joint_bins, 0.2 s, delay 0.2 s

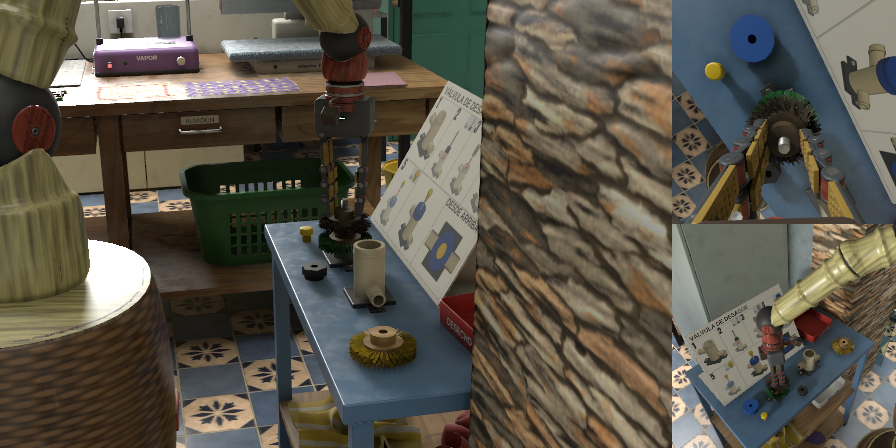R joints -43 25 33 77 0 46 -23, 494 428 103, -1 -1 -100, 91 -42 0, 34. Torso joints 247. Camera 229 -1057 588, 16 93 -33, 99 -17 -1

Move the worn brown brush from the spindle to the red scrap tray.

128 120 125 131 127 134 128 42 128
